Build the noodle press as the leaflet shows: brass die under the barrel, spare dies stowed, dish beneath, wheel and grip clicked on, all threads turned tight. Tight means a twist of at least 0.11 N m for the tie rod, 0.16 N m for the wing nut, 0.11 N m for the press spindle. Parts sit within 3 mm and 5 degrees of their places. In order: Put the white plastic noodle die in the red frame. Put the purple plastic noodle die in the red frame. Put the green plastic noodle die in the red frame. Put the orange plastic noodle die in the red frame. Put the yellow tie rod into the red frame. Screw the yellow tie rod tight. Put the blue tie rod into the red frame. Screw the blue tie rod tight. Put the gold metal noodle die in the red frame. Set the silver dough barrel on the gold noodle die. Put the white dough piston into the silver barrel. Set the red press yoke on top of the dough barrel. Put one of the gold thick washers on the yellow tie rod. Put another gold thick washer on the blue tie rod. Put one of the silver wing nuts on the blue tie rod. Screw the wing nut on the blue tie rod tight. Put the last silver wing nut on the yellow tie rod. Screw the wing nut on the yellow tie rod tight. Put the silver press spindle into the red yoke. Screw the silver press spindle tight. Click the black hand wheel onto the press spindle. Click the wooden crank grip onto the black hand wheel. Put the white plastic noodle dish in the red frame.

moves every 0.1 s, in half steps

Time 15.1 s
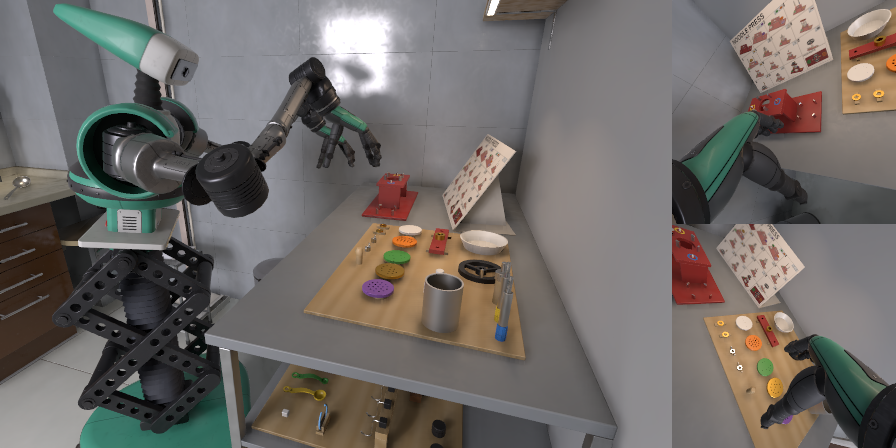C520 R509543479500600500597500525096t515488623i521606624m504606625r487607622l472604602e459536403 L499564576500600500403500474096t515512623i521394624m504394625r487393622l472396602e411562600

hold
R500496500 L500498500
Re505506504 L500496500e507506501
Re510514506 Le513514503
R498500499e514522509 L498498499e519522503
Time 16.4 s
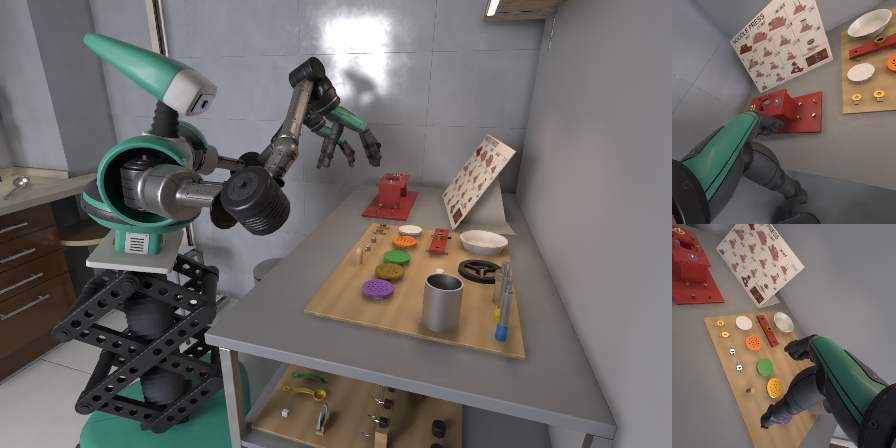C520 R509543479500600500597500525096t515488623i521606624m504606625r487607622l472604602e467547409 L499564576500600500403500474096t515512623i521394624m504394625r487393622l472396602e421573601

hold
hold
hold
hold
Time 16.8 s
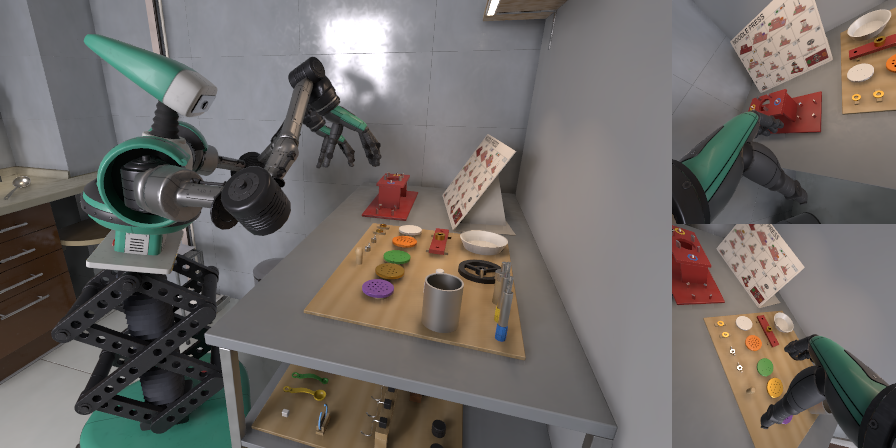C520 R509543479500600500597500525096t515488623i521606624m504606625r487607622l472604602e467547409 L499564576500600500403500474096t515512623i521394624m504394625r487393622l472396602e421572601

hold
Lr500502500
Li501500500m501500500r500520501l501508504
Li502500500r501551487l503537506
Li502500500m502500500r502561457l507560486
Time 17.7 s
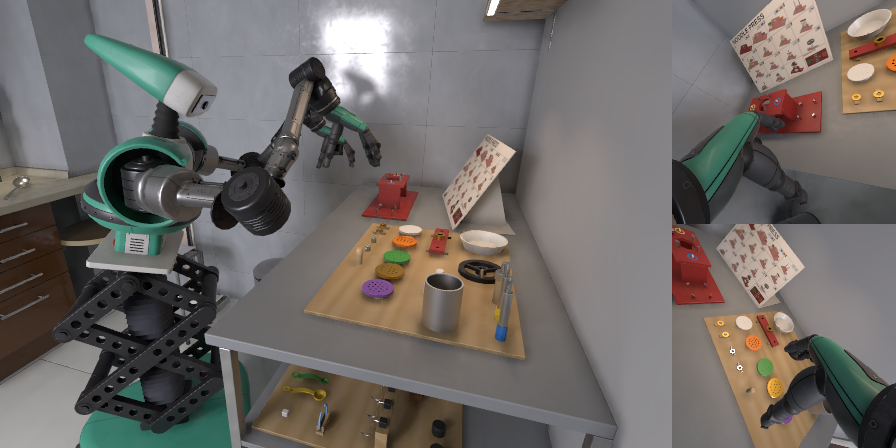C520 R509543479500600500597500525096t515488623i521606624m504606625r487607622l472604602e467547409 L499564576500600500403500474096t515512623i523394624m506394625r490460568l479462564e421572601

R497498497 L501502498t500498501i500506501m500503500l500499495
R489484485500500497500e488486480 L513514485500494500500t500495501i500508501m500505500
R478468471501500496500e479472466 L527528468500486500500t500496501m500505500
R465452455501498496500e464460449 L538540451500478500500t500494501m500505500
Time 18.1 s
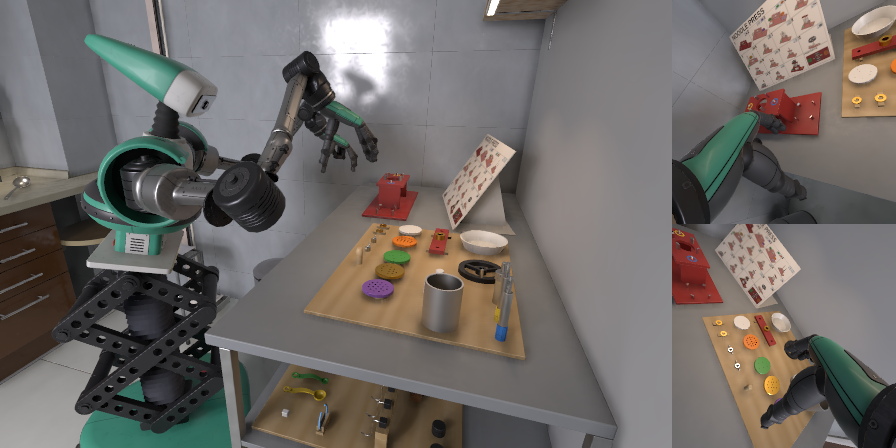C520 R506539475502600500597498525096t515488623i521606624m504606625r487607622l472604602e464544405 L503568572499600499405499468092t515508624i523402625m506399625r490460566l479461560e423573599

R457446446502498494500e454454443 L548548443501474498500i500501500m500501500
R459448450e460468454 L553554437501472498500t500487502i500506501m500505500r500499498l500500498
R467460462503500497500e475484474 L554556436500472500500t500498500i500501500m500502500r500499500l500501500
R483476480e487492487 L556556437500472500500t500492501i500504501m500506500r500500499l500500499
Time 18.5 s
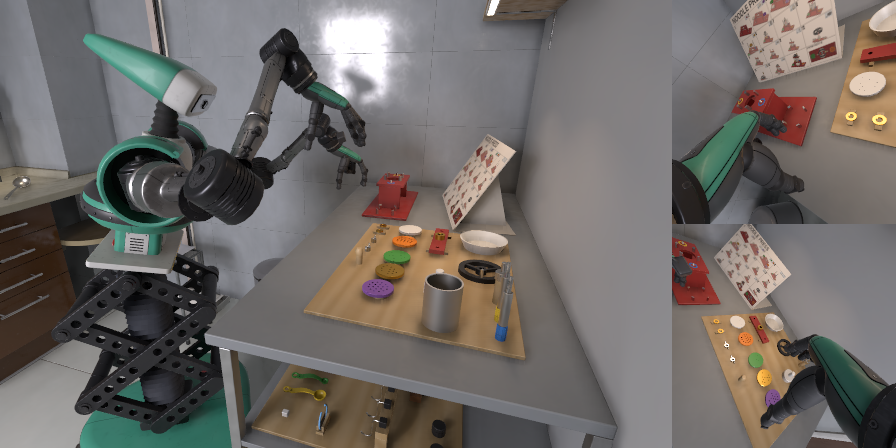C520 R499529466505600502596494526096t515488623i521606624m504606625r487607622l472604602e457537396 L514579559499600499413499450080t515500625i523405626m506403625r490459566l479461559e431575588

L556558437501472498500t500505499i501497500m500499500r500500501l500500501
L556556437501472498500m500499500e537492437
R500498500 L553552437500472497500i500497499e532470446
L544544448500476497500e529464453
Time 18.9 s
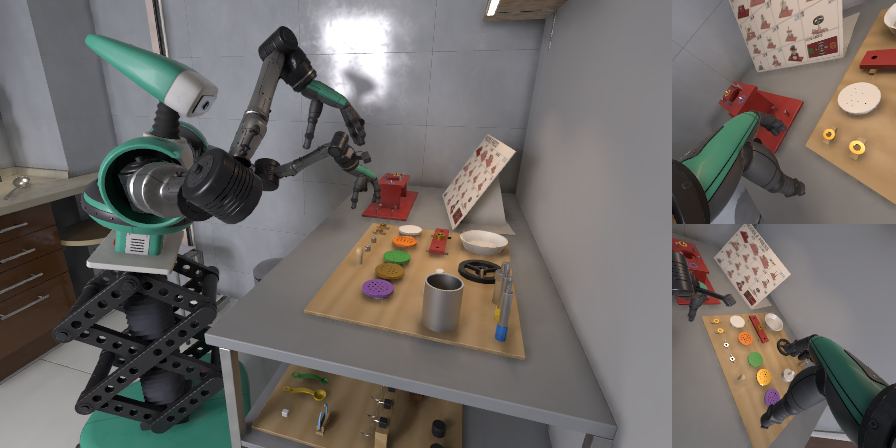C520 R499529466505600502596495526096t515488623i521606624m504606625r487607622l472604602e456536396 L525591546499600500425500434085t515503625i524403626m506403625r490459566l478461560e439573576

L533534460500482497500e523476457
L519520477500490500500
L506508492500496500500
hold
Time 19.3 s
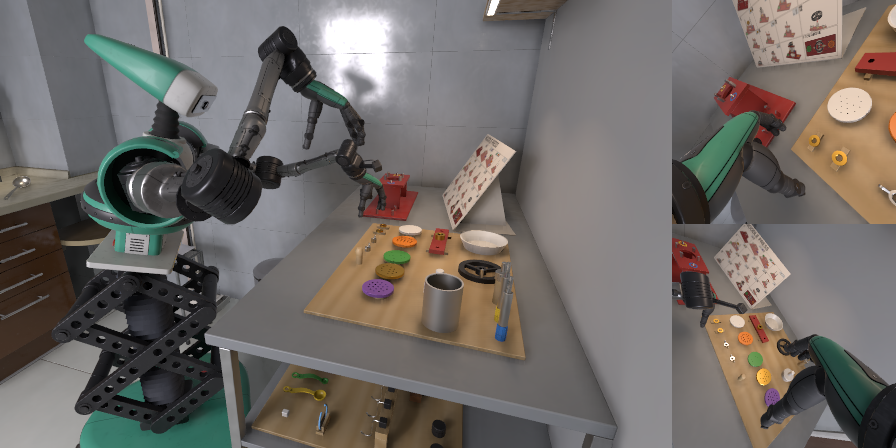C520 R499529466505600502596495526096t515488623i521606624m504606625r487607622l472604602e456536396 L529595542499600500430500429086t515503625i523403625m506403625r490459566l478461560e442570569

L499498502
hold
B500501499
B504505493
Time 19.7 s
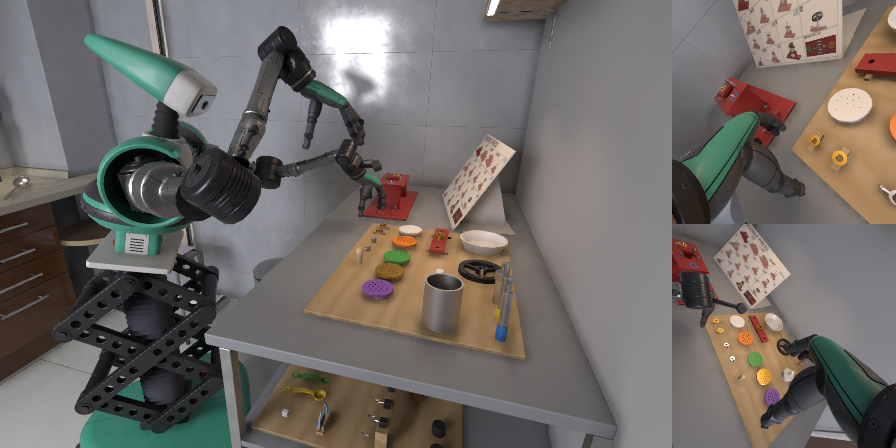C520 R498529465505600502597495526096t515488623i521606624m504606625r487607622l472604602e456536396 L529594542500600500429500429086t515503625i523403625m506403625r490459566l478461560e442570569

B512513482
B520523469
B527531458
B532536450
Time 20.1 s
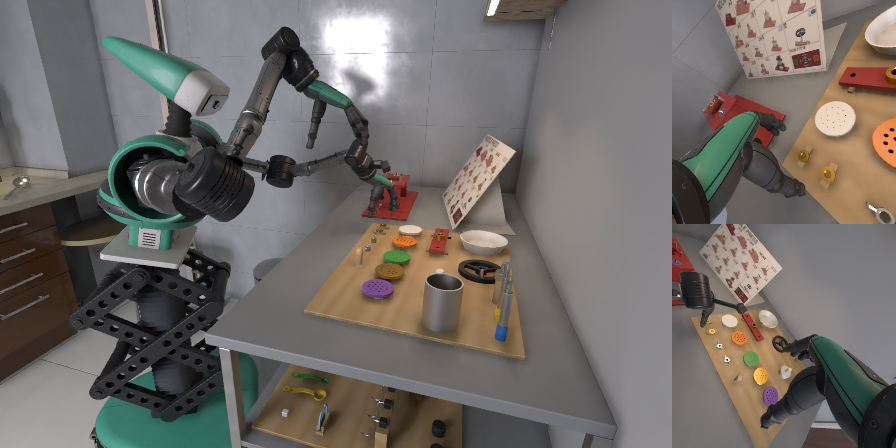C520 R501529465505600501599495516096t515488623i521606624m504606625r487607622l472604602e453536399 L539594539500600500423500436086t515503625i523403625m506403625r490459566l478461560e452570573

B535539445
B535539444
B533537448
B529532455
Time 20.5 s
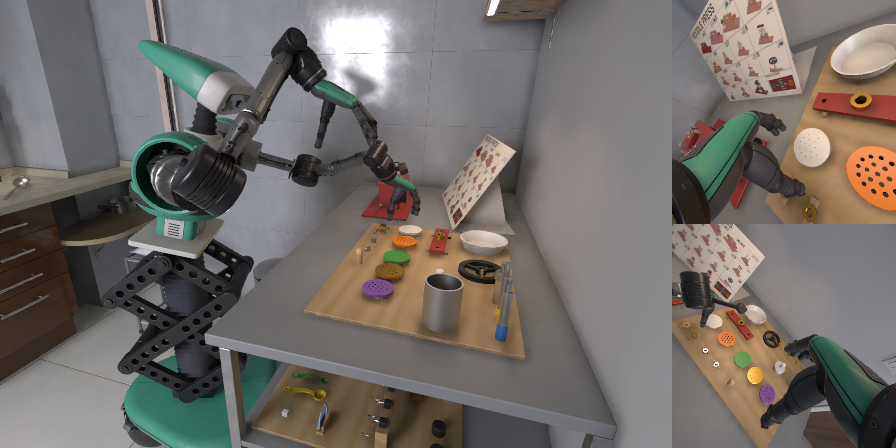C520 R506529464505600500600495501096t515488623i521606624m504606625r487607622l472604602e448536406 L554594531500600500414500449086t515503625i523403625m506403625r490459566l478461560e474570578

B522525465
B514516478
hold
hold
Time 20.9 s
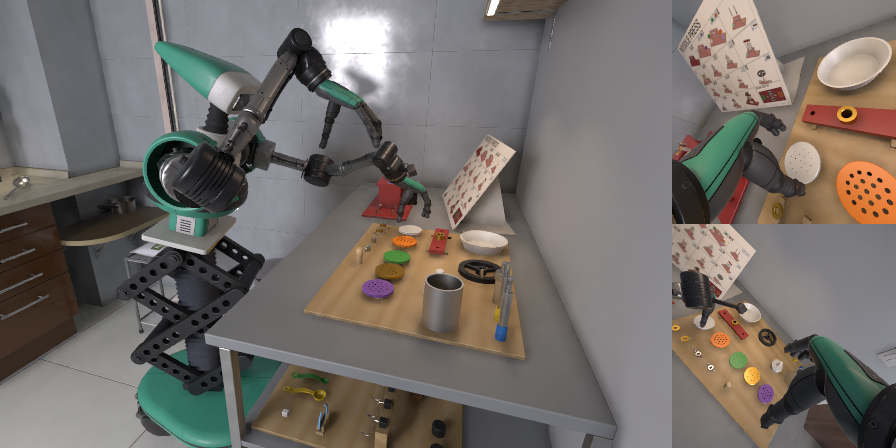C520 R508529463505600500600495496096t515488623i521606624m504606625r487607622l472604602e446536409 L559595528499600500411500454086t515503625i523403625m506403625r490459566l478461560e484570579

hold
hold
hold
hold
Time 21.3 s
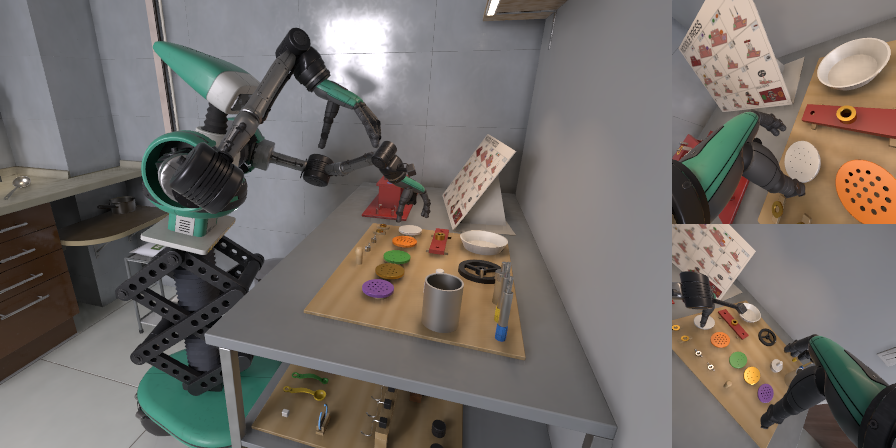C520 R508529463505600500600495496096t515488623i521606624m504606625r487607622l472604602e446536409 L559594528500600500411500454086t515503625i523403625m506403625r490459566l478461560e484570579

hold
hold
L494514495
L492528491
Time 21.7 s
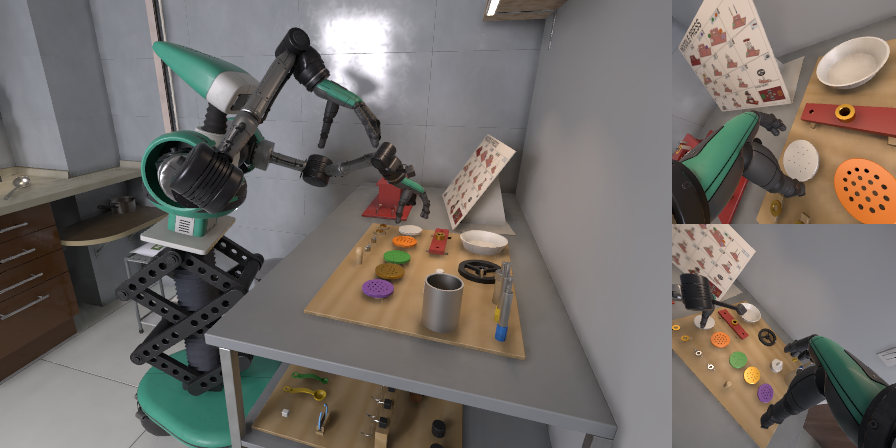C520 R507529463505600500600495496096t515488623i521606624m504606625r487607622l472604602e446536409 L558596527500600500411500453086t515503625i523403625m506403625r490459566l478461560e484570579

L494538492500502500500
L498536496
L500538500
L499534502
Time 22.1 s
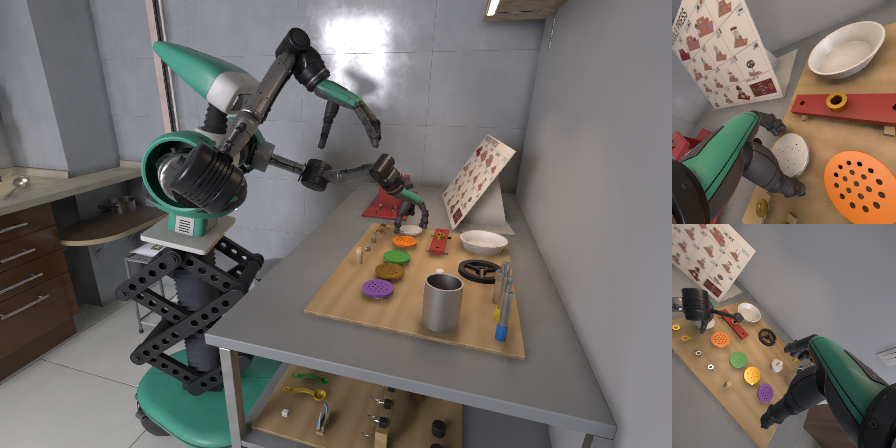C520 R507529463505600500600495496096t515488623i521606624m504606625r487607622l472604602e446536409 L558604526500600500411500454086t515503625i523403625m506403625r490459566l478461560e483574579

L499520502
L498508499
hold
hold
L500496500
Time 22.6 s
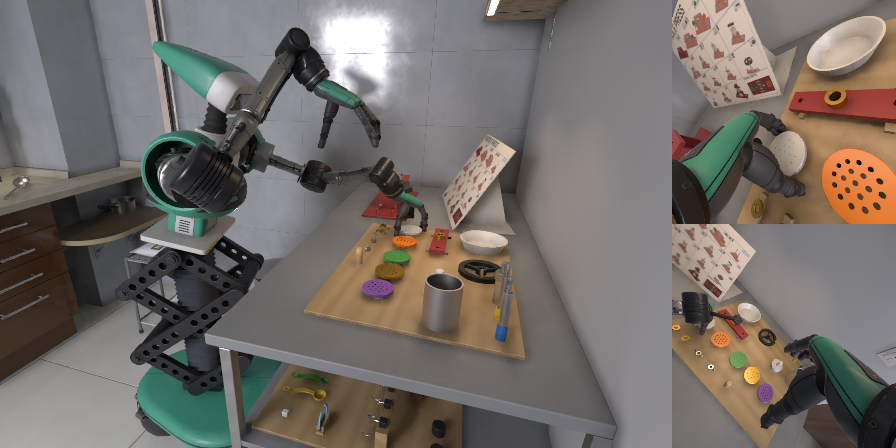C520 R507529463505600500600495496096t515488623i521606624m504606625r487607622l472604602e446536409 L558605526500600500411500454086t515503625i523403625m506403625r490459566l478461560e482575579

L500490500t500498500i500503500m501503500
L500490500t500493500i500509500m500509500
Lt500489500i500512500m500512500
Lt500490500i500505500m500505500
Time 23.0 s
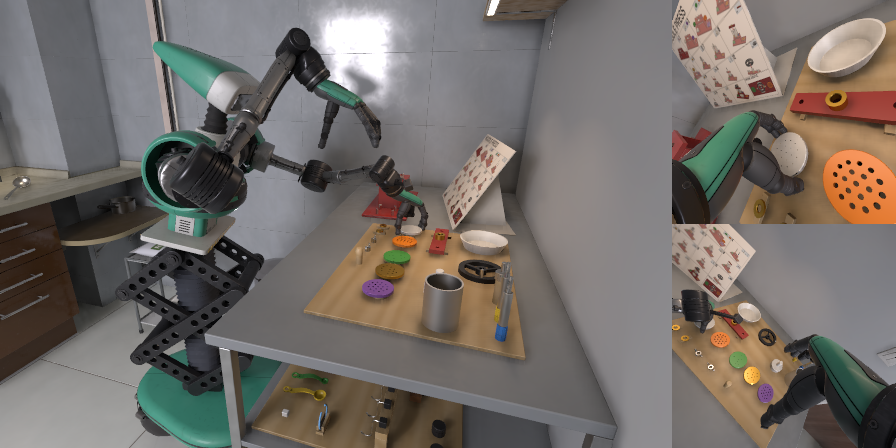C520 R507529463505600500600495496096t515488623i521606624m504606625r487607622l472604602e446536409 L558604526500600500411500454070t515497625i523412625m506411625r490459566l478461560e482575579

Lt500497500i500504500m500504500
Lm500502500
Lt500493500i500506500m500505500r500500498l501500498
Lt500486500i500507500m500506499r500500497
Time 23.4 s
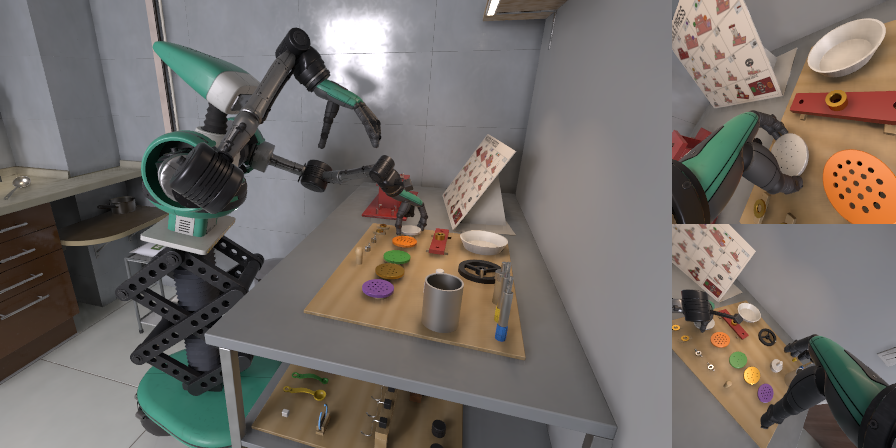C520 R507529463505600500600495496096t515488623i521606624m504606625r487607622l472604602e446536409 L558604526500600500411500454066t515495625i524414625m506414625r490459565l479461559e482575579

Lm500506499r500500497l501500497
Lt501485499i499508500m500507499r500500497
Lr500500497l501500497
Lr500500497
Lr500500497l500500498
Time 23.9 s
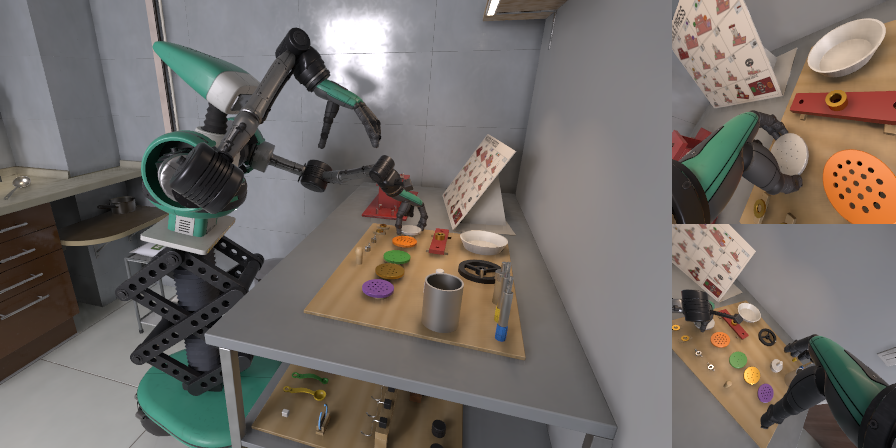C520 R507529463505600500600495496096t515488623i521606624m504606625r487607622l472604602e446536409 L558604526500600500411500454065t515494624i524414625m506414625r490460561l479461555e482575579

L500496500r500499497l500500498
L500480500
L500460503r500499498l500499498
L500442516500502500500
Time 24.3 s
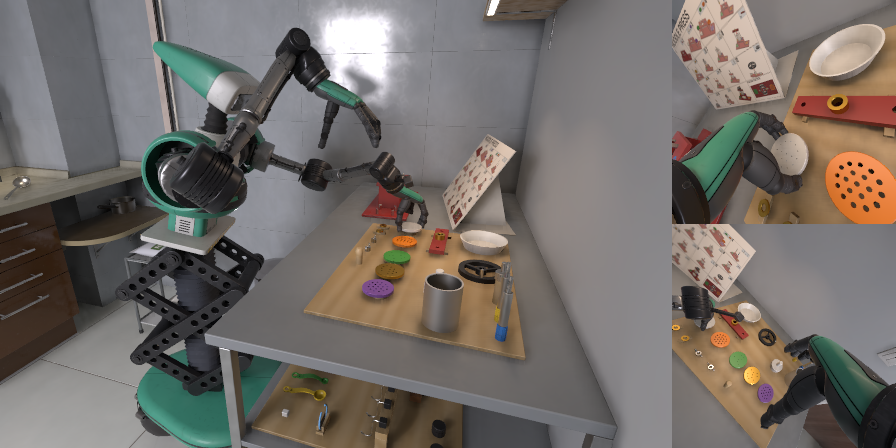C520 R507529463505600500600495496096t515488623i521606624m504606625r487607622l472604602e446536409 L558601526500600500411500454065t515494624i524414625m506414625r490459558l479460553e483573579

L500434534500506500500
L503442565500512500500r499499499l500499499e504484561
L507458592500518500500e496494586
L508466606500520500500e487500593
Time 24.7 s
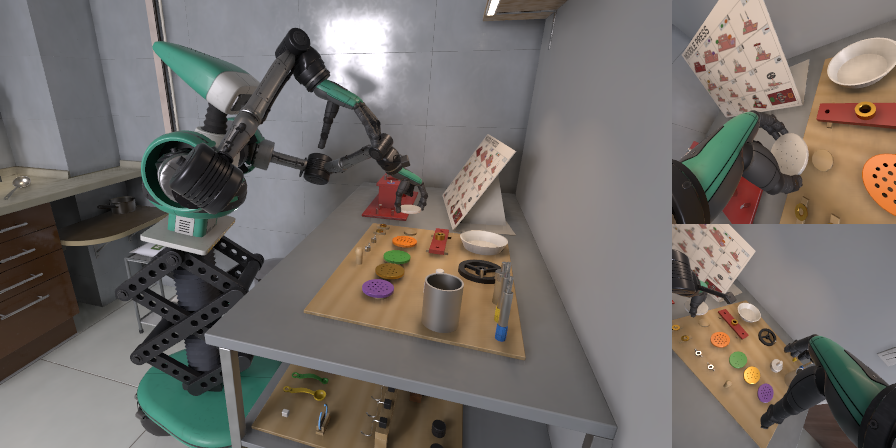C520 R507529463505600500600495496096t515488623i521606624m504606625r487607622l472604602e446537409 L559589538500600500408500461065t515494624i524414625m506414625r490458557l478459551e483570590

L505470606500522500500e481500588
L505468606500522500500e479496584
L505468606502520501500e476494579
L505468606500520500500
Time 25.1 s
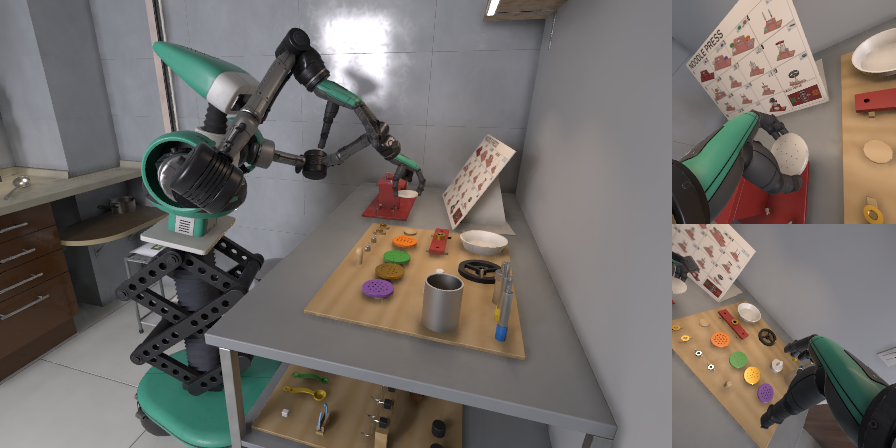C520 R507529463505600500600495496096t515488623i521606624m504606625r487607622l472604602e446537409 L560583560500600500403500476065t515494624i524414625m506414625r490458556l478459551e479570608

L508466606500520500500
L505468606499520502500
L505468606499520502500
L505468606500520500500
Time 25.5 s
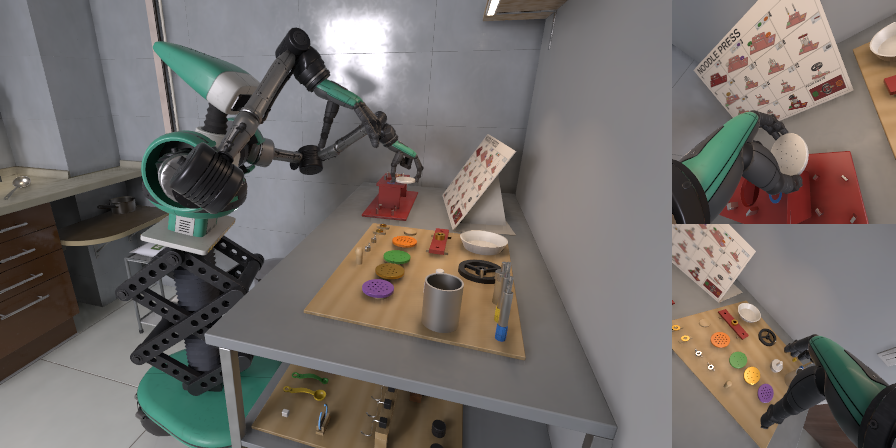C520 R507529463505600500600495496096t515488623i521606624m504606625r487607622l472604602e446536409 L561576582500600500400500491065t515494624i524414625m506414625r490458556l478459551e473568620

L506468604500520500500
L508468606500520500500
L508466606500520500500
L505466606501520498500e484468528
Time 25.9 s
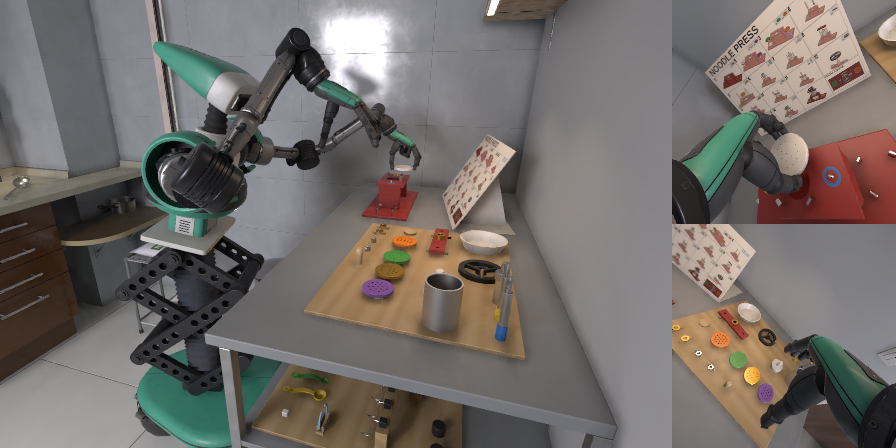C520 R507529463505600500600495496096t515488623i521606624m504606625r487607622l472604602e446537409 L563570604500600500400500505065t515494624i524414625m506414625r490458556l478459551e469564628

L505468606501522498500
L505472606501522498500
L506482604500520500500
L506506599500518500500
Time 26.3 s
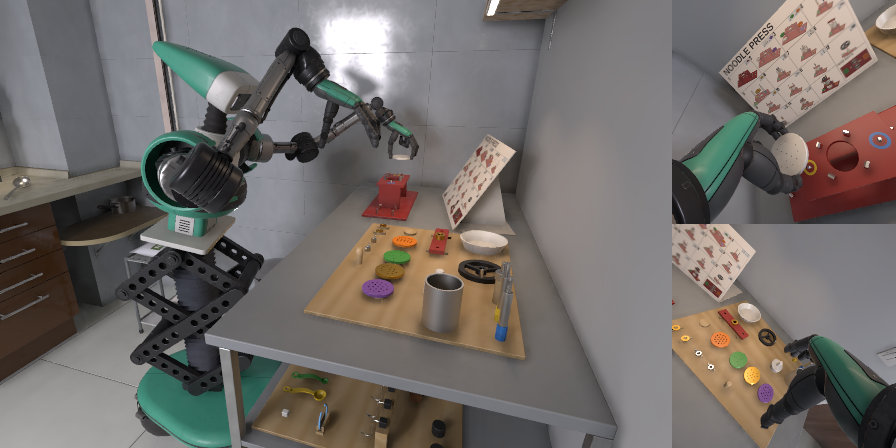C520 R507529463505600500600495496096t515488623i521606624m504606625r487607622l472604602e446536409 L564565626500600500402500520065t515494624i524414625m506414625r490458556l478459551e468557630

L505536590500518500500
L504570564501514498500
L502594535
L500604513503502500500
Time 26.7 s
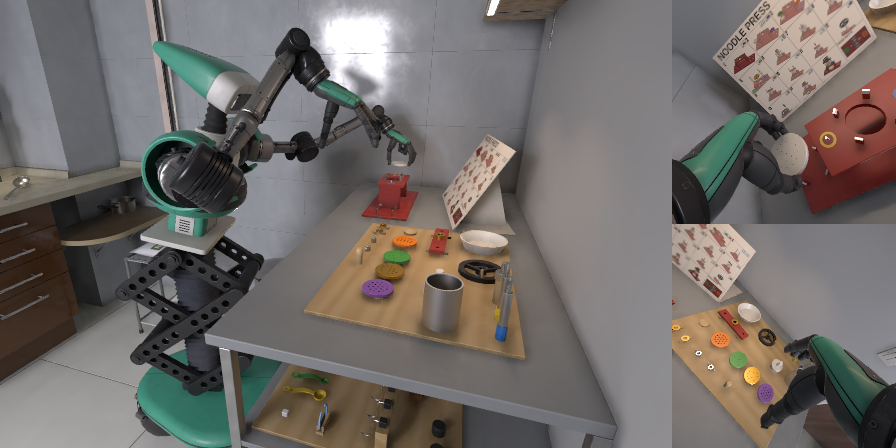C520 R507529463505600500600495496096t515488623i521606624m504606625r487607622l472604602e446536409 L565577639501600500405501530065t515494624i524414625m506414625r490458556l478459551e467558631

L499600504
L500582500500500500500
L500562500
L500534500
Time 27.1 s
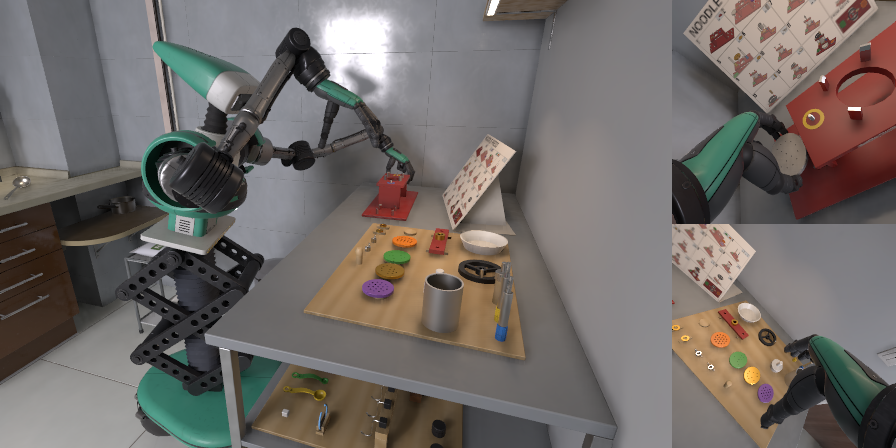C520 R507529463505600500600495496096t515488623i521606624m504606625r487607622l472604602e446536409 L565595640500600500405500530065t515494624i524414625m506414625r490458556l478459551e464566632

hold
hold
hold
L503506500498500499500
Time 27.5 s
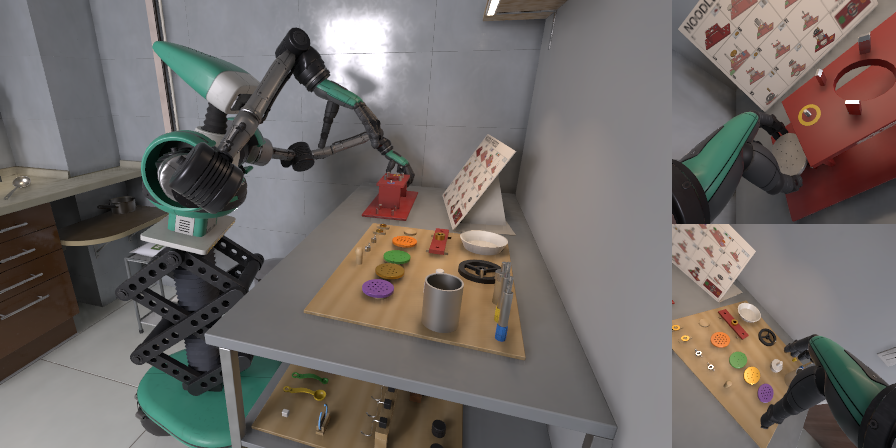C520 R507529463505600500600495496096t515488623i521606624m504606625r487607622l472604602e446536409 L565596640500600500405500530065t515494624i524414625m506414625r490458556l478459551e464567632

L506514502496500499500
L506516502
L502512501
L500514500
